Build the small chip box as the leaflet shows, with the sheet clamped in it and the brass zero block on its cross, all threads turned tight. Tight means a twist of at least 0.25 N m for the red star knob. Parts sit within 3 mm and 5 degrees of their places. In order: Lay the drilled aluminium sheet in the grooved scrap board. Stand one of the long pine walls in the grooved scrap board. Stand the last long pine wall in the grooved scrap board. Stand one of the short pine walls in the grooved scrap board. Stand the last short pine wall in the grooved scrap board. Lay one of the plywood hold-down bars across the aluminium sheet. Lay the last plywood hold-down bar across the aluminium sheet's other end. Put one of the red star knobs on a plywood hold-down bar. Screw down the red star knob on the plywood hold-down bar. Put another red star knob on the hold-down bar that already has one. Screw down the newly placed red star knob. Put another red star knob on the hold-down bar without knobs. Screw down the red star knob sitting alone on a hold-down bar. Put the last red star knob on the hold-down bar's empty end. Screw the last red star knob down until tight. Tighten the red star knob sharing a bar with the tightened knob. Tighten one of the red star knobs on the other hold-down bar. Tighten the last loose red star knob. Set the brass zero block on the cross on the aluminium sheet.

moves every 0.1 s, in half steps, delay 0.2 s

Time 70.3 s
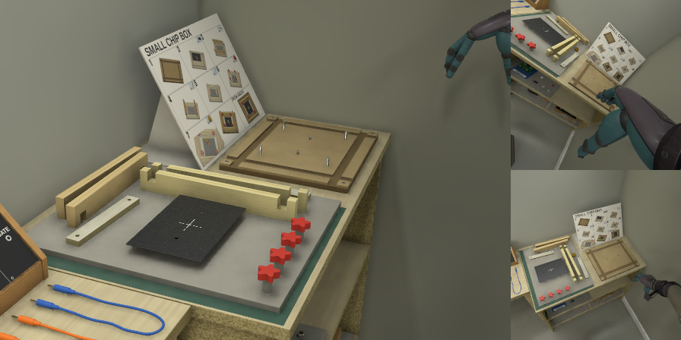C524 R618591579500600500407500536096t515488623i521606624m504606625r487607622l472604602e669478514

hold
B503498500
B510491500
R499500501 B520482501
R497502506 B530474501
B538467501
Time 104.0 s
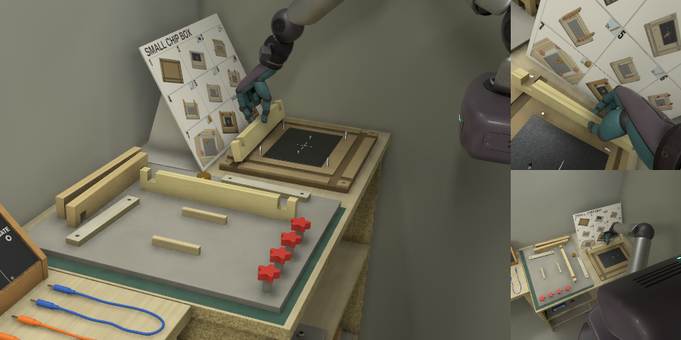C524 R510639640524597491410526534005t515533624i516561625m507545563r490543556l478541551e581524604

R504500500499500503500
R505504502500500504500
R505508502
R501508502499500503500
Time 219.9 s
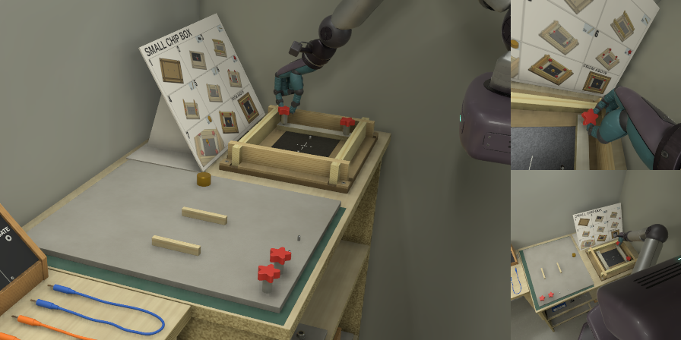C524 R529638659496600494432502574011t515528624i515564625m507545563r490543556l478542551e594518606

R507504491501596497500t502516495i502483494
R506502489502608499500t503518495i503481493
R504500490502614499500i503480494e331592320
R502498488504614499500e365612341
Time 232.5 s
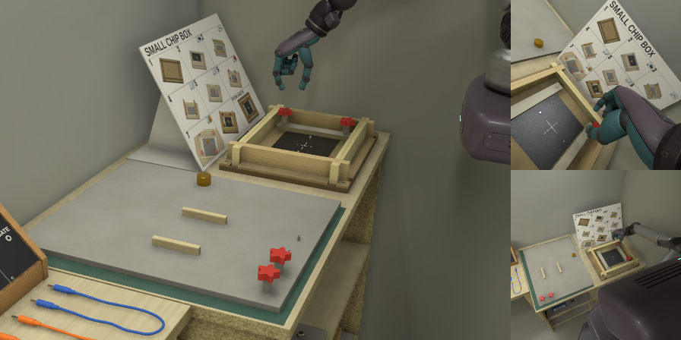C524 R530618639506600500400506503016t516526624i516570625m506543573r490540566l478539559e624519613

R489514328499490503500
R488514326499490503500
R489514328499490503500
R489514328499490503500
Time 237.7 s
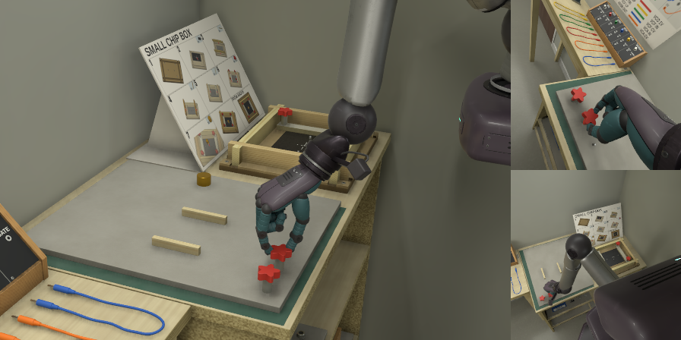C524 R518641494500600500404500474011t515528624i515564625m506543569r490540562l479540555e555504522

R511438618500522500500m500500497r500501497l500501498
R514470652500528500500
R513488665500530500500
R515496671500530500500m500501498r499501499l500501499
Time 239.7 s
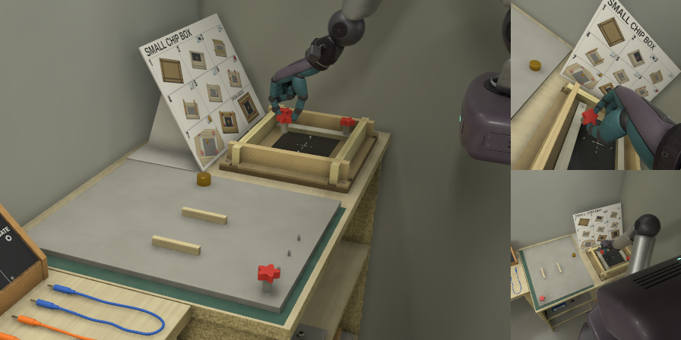C524 R526626614499600500412499548011t515528624i515564625m506545563r490542556l478542551e588496585

R515500664500530500500t500510497i501490497
R512516648501528502500t501509498i501492498
R511536623503524501500
R509550581t501511497i502489497
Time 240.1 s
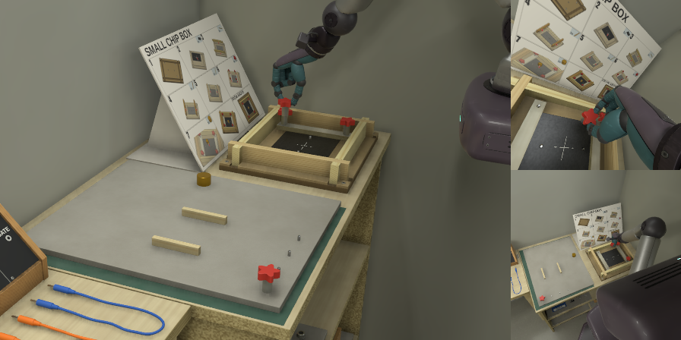C524 R527626642500600500422500563011t515529624i516564625m506545563r490543555l478542551e592502595

R506552543t501513496i502487496
R503542514t502515496i502486496
Rt503517495i502484495
R501512497t503520494i503483494
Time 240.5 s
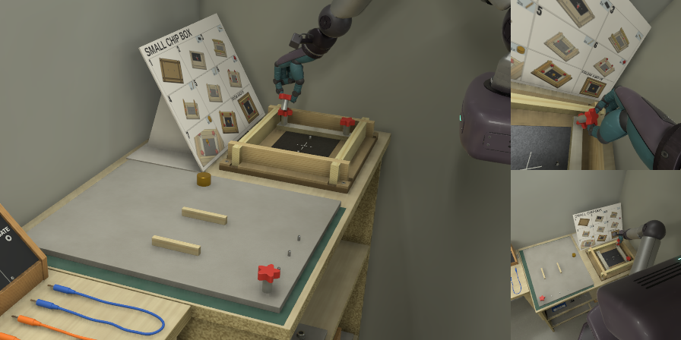C524 R529631658499600501429499570011t513529624i515564625m506545562r490543555l478542551e591512602

Rt503519494
hold
Ri502483495
hold
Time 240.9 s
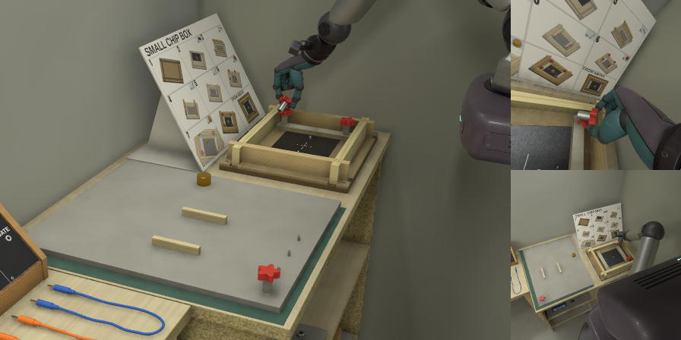C524 R529634659499600501429499571011t515528624i516564625m506545562r490543555l478542551e590514603

hold
hold
hold
R505492491501504497500
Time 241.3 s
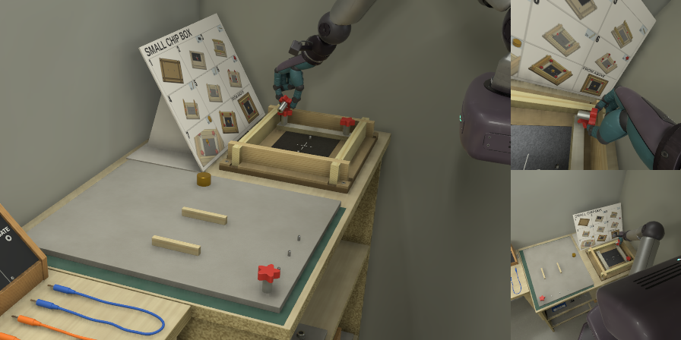C524 R529635659499600501429499571011t515528624i516564625m506545562r490543555l478542551e590514603

R510484483503508497500
R517486467507514495500
R525490455511518491500
R532496446513522490500t500516496i502485496
R532496446515526490500t499510498i501491498
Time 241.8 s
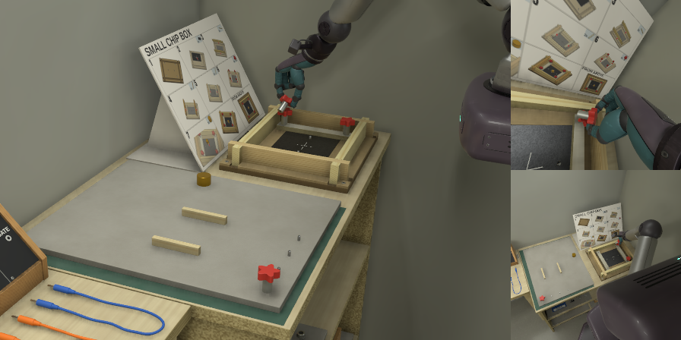C524 R530633657500600502432499573011t516529624i515564625m506545562r490543555l478542551e587511599

R532500446513526490500t500512497i502489497
R530504447513526490500t501514496i502487496
R531514449511522491500t502517495i503485495
R530522451510520492500t502519494i503483494
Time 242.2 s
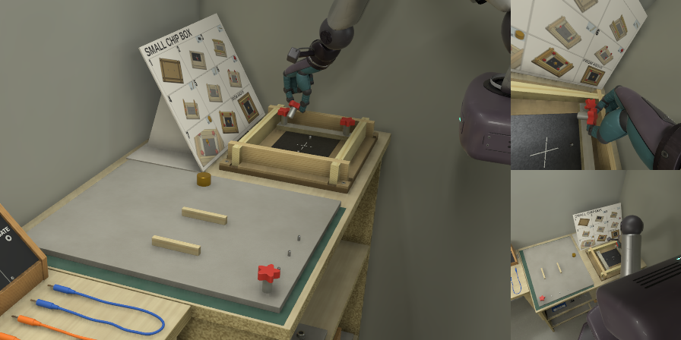C524 R535634649506599508442497581012t515528624i515564625m506545562r490543555l478542551e569507582

R531528455510516492500t502520494i503482494
R530530456508516493500t501514497i501489497
R530532456509514494500t501509498i500494498
R528530456507514495500
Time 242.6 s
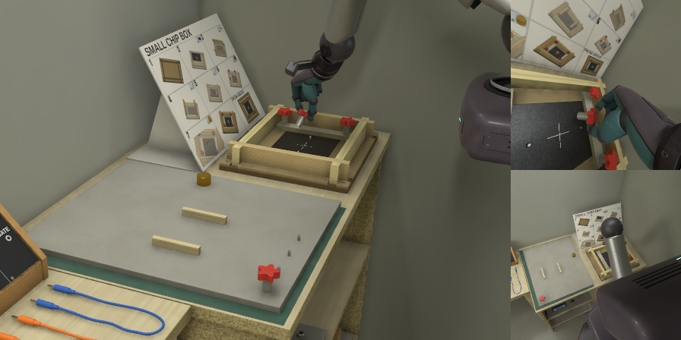C524 R540637641512598512452495587011t515529624i516564625m506545562r490543555l478542551e556511567

R526528462507512495500
R518522471505510496500t501508498i501492498
R512514482
R507506491
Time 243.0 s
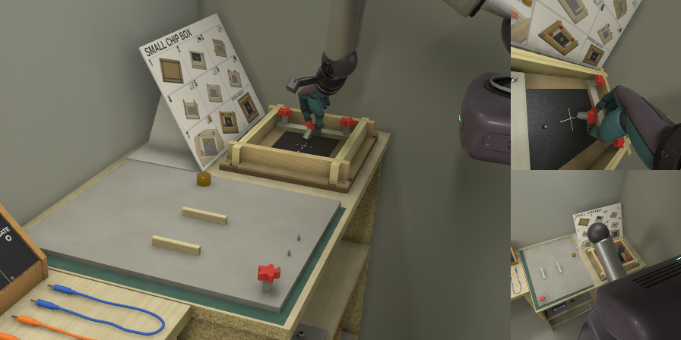C524 R545642634516597515459493591011t515529624i515565625m506545562r490543555l478542550e548518556

hold
hold
hold
hold
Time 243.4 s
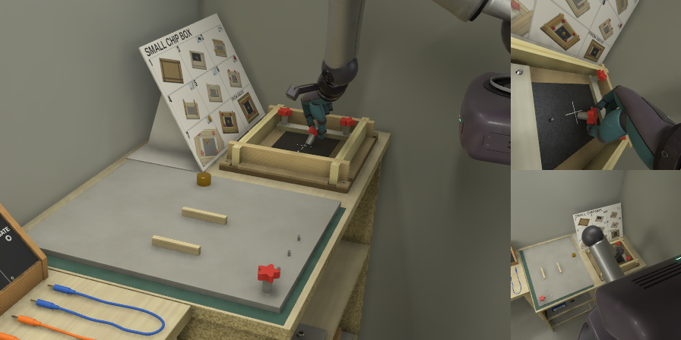C524 R546644632518597516461492592011t515529624i515565625m506545562r490543555l478542550e545521551

hold
hold
R502500499
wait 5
R502498499504500490500
R502498499509500479500
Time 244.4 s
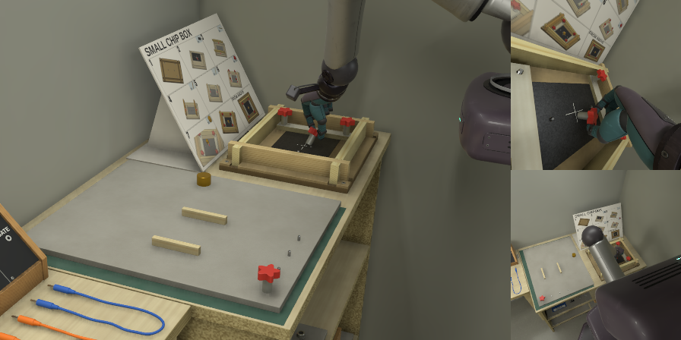C524 R546644632518597516461492592011t515529624i515565625m506545562r490543555l478542550e545521551

R497498497511500470500
R497496497514500466500
R495496498514500466500t499509497i501491498
R497496497514500466500t499511497i502489498
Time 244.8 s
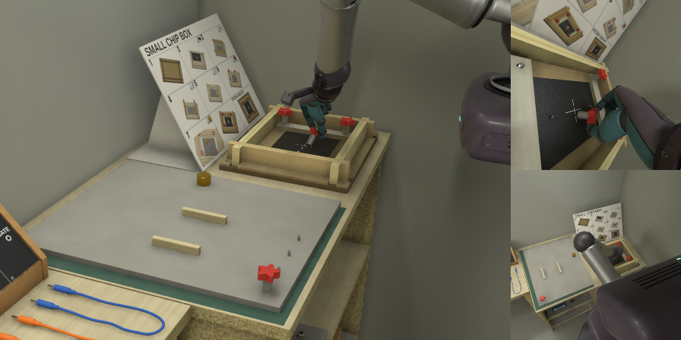C524 R546644632529594520460493591011t515529624i515565625m506545562r490543555l478542551e541528542

R497496497514500466500t499508498i501492499
R497496499514500464500
R497496499514500466500t501508498i501492498
R497496499516500470500e512608435
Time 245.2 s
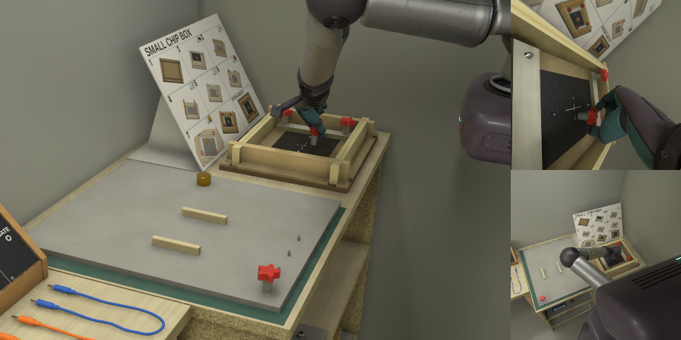C524 R546643632546585527459494591012t514529624i515565626m506545562r490543555l478542550e537545524

R499498498511500480500
R500498500506500489500
hold
hold
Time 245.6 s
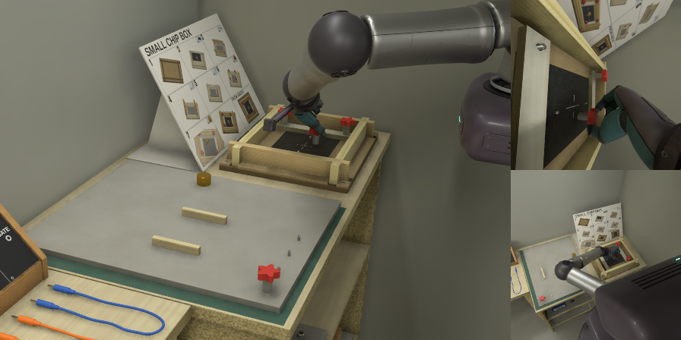C524 R546642632559574533458493590012t514528624i515565625m506545562r490543555l478542550e538562513

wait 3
R504500500
R505500502
hold
hold
R503500501
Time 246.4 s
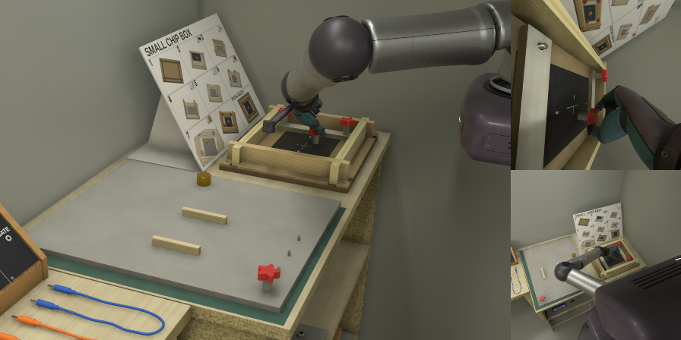C524 R546642632559573533458494590012t514528624i515565625m506545562r490543555l478542550e538563512

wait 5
R503500501
hold
R503502501
R503504501
R503504501
R503504501t502509498
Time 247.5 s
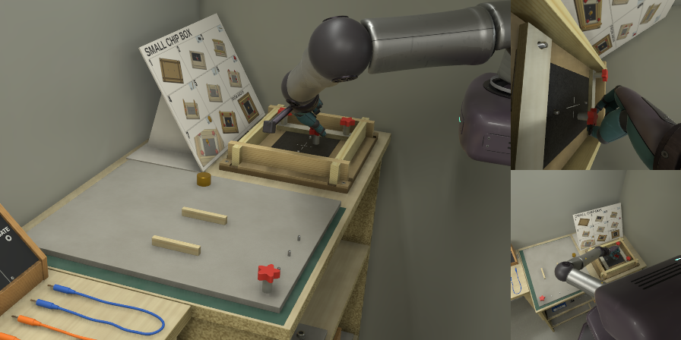C524 R546642632559573533458494590012t514528624i515565625m506545562r490543555l478542550e538564513

hold
R503502501
R503502501
hold
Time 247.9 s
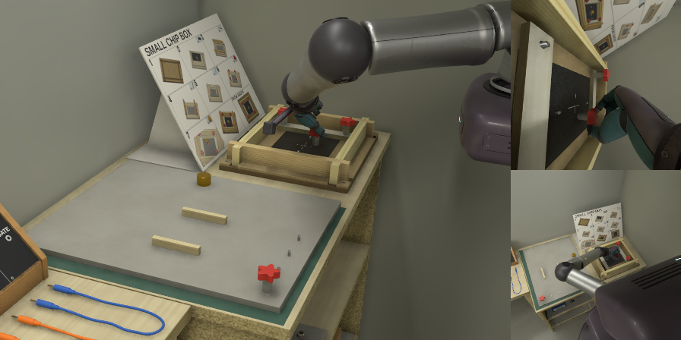C524 R546643632559573533458494590012t515528624i515565625m506545562r490543555l478542550e538564513

R503504501
hold
R503500501t501511497i501491497
Rt502513497i502489497
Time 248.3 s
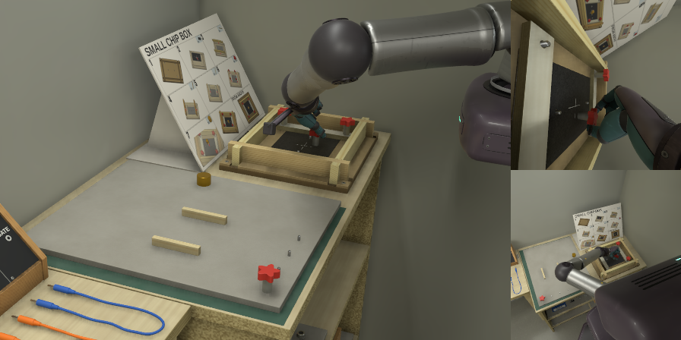C524 R547643632559573533458493590012t515528624i515565625m506545562r490543555l478542550e538565513

hold
hold
hold
hold
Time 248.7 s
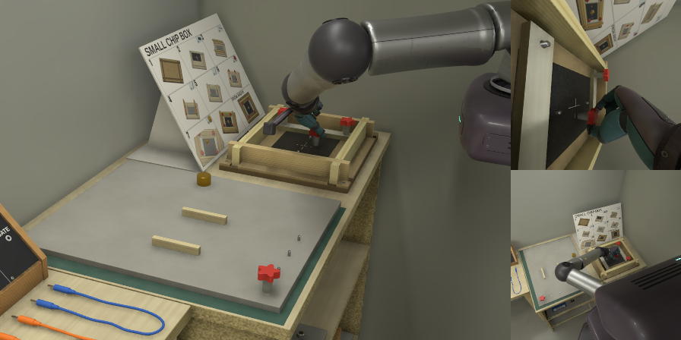C524 R547643632559573533458494590011t515529624i515565625m506545562r490543555l478542550e538564513

hold
Rt501506499i501495499
Rt500499500i500501500
Rt500498500i500502500
Rt500496500i500504500
Rt500488500i500512500m500499503r500498502l500499502
Rt501488500i500512500m500498507r500499503l500499503
Rt501491500i500508500m500499508r500498507l501498506
Rm500499507r500499506l501500504
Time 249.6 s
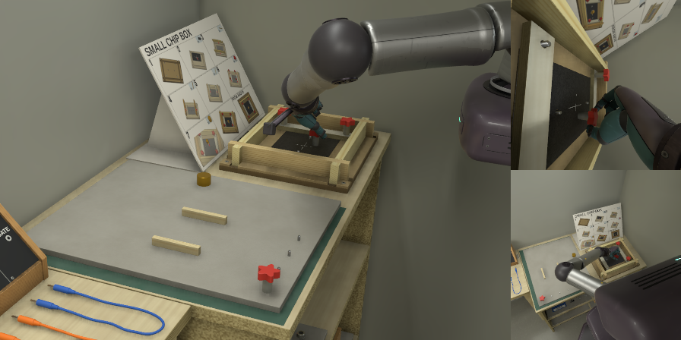C524 R547643632559573533458494590019t514524624i515570625m506545563r490543556l478541551e538565513

Rm500500505r500499503l501500502
Rr500500502l500500502
R502494499r500500502
R502490499t500501500m500500501
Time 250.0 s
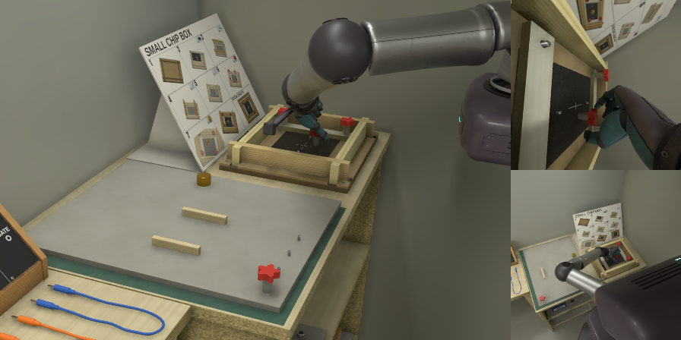C524 R547643632559573533458494590031t515515624i515578625m506543572r490540562l478540556e538564513

R503480501r500500502l500500502
R503470501i500499500r500500502l501499502
R503460501499496503500t500505500i500495500
R503454501498490505500
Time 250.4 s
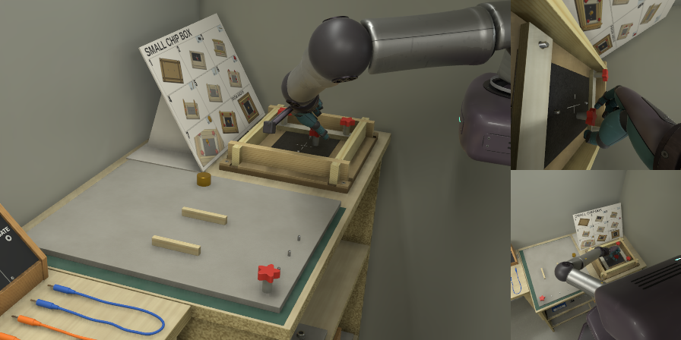C524 R546642632559573533458494590031t515515624i515578625m506543574r490540564l478540558e538563513

R504456500491478510500i500495500
R509462501485462517500t500504500i500496500
R512470502479448523500t500499500i499500500
R512478502474436528500t500505499i500495499m500500499r500500499l500500499e560270698
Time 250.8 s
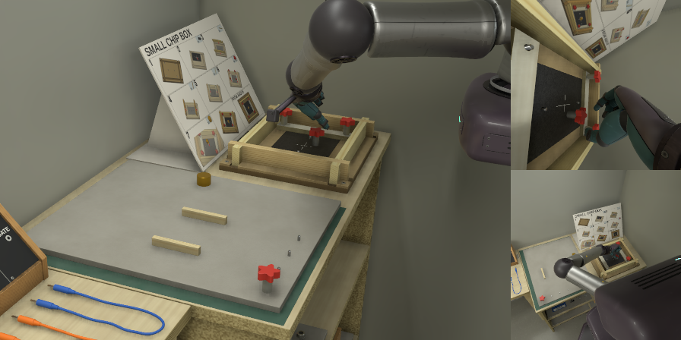C524 R546636632556575535453494588024t515519624i515573625m506543574r490540566l479539560e538554514

R507482501471432529500t500499500i500499500m500501500r499500500l500501500e598292732
R500486500466428527500t500507499i501492499m500500499r500500499l500500499e631332738
R497488499463430526500t501513497i502487497m500500497r500500497l500500498e651372726
R499490503463432521500t500502500i500498500m500500501r500500501l500500501e661412702
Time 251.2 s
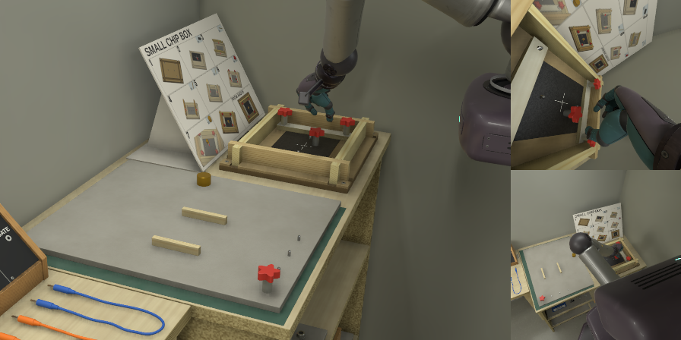C524 R548633632535586538429497570019t515522624i515570625m506543573r490540566l479539559e545519540

R501492504464436517500t500496501i499506501l500500501e661444674
R502494506466440512500r500500502e649470645
R503498507466444507500t499496501e613494610
R506502509467446505500e567514576
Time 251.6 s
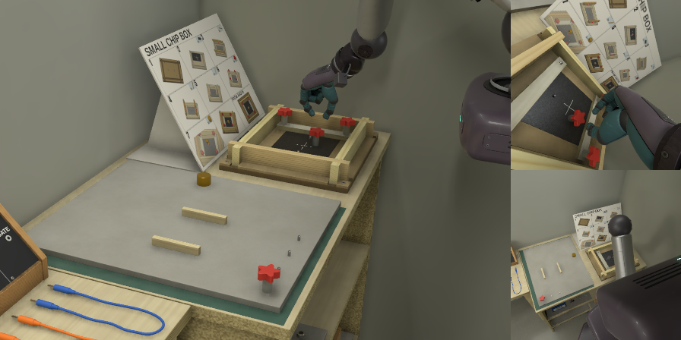C524 R546632632511595529408498539013t516527623i516566625m507543573r490540566l478539559e568502573

R506508509466446501500e527532556
R509514505467450498500e503544544
R508520503473460496500e493546537
R508522499481472497500
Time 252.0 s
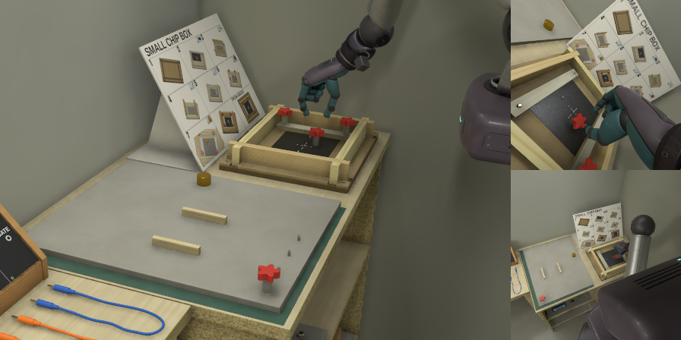C524 R544631632500599513400498508019t515523624i515570625m507543574r490540566l478539559e582502588

hold
R504508499
hold
hold
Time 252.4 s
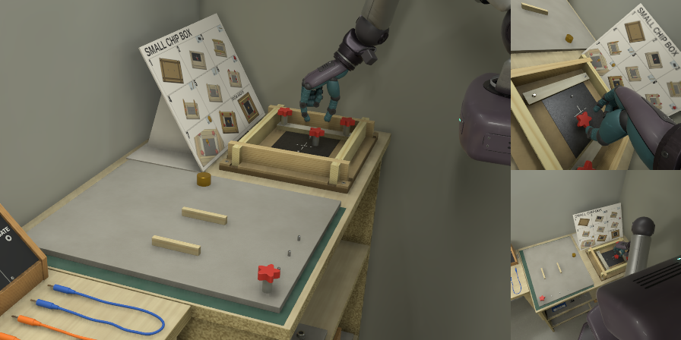C524 R545635632500600500401500490019t515523624i515570625m507543574r490540566l478539559e581508593

hold
hold
hold
R500498496
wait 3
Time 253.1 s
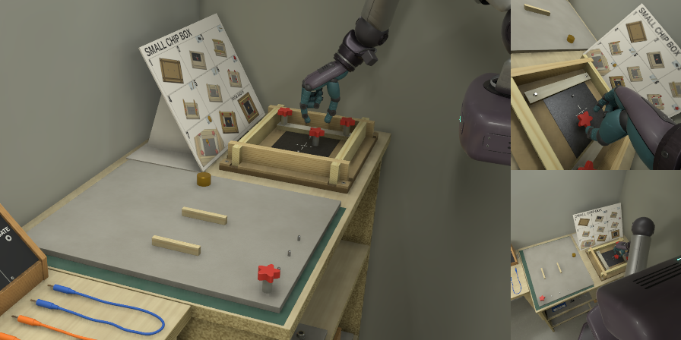C524 R545635632500600500401500489019t515523624i515570625m506543574r490540566l478539559e581509593

R499498498
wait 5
R502512499
R502526499
R504536499
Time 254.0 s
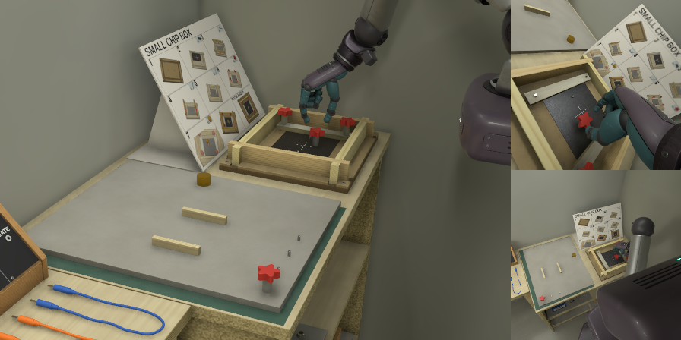C524 R545635632500600500401500489019t515523624i515570625m506543574r490540566l478539559e581509593

R504536499t500505500i499496500
R503526501
R502514499t500505500i500496500
Rt500504500i500495500
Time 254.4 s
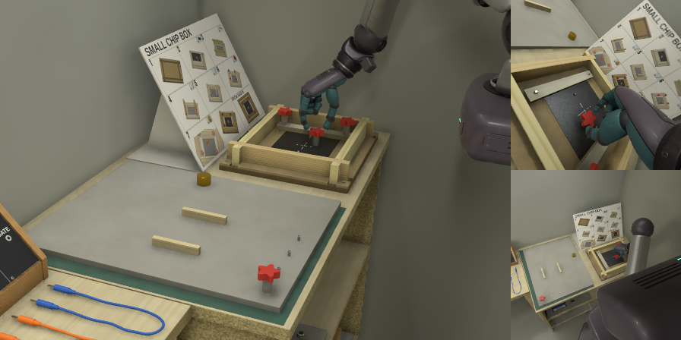C524 R545640632500600500401500489018t515523624i515570625m507543574r490540566l478539559e580512595

Rt500504500
Rt501503499i501497499
Rt501509497i501491497m500500498r500500498l501500498
Rt502515495i503485495m500500497r500500497
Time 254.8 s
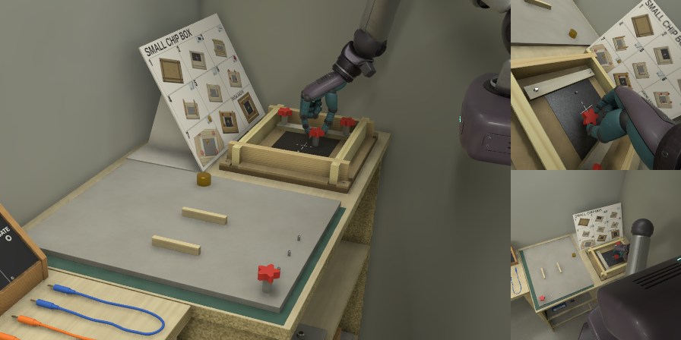C524 R545641632500600500401500489012t515528625i515566626m507543574r490540566l478539559e580513596

R502494499t502517495i503484495l501501497
R502474499t501510498i502490498m500500497r500500497
R502450495t500507498i500493498m500500497r500500497l501500498
R506420476500506500500m500500497l500500498
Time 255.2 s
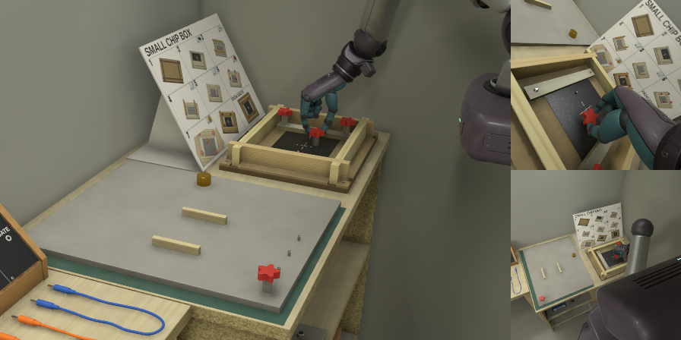C524 R545641632500600500401500489010t515529624i516565625m507544572r490540563l479540557e580513596

R510406449500512500500t501507498m500500497r500500497l500500498
R513422404500524500500m500500497l500500498
R520456367500532500500t501509498i501492498m500500497r500501497l500501498
R523500355498536501500t501511498i502490498m500500497l500501498
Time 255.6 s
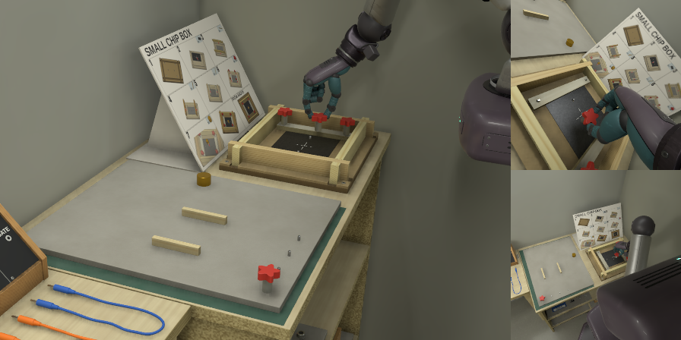C524 R546629628500600500400500493011t515529624i515565625m507544568r490540560l479540554e581505590

R524530367497532499500t501513497i502488497m500500497r500501498l500501498
R519550408499522498500t501514496i502486496m500501498r500501498
R514554449499512498500t501516495i502483494m500501498l500501499
R509542479t501514496i502485495r499501499l500501499
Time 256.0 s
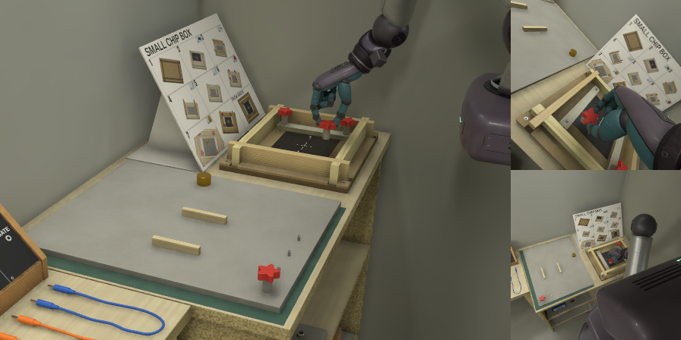C524 R549629606499600500401499512010t515529624i515565625m507544564r490541557l478541552e585494580

R504522494t501507498i502492498r499501499
Ri501493498
Rr500501499
hold
